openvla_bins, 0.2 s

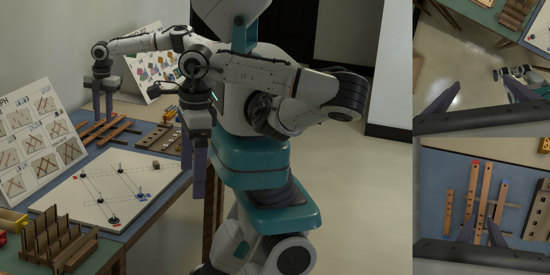R -382 -70 2400, -3 92 39, 94 16 -31, 36. L -30 87 1390, -4 92 39, -21 -39 90, 128. Base. Camera 942, 4 -92 -39

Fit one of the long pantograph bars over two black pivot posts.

127 132 130 128 128 128 60 128 128 128 128 128 128 255 128 128 128
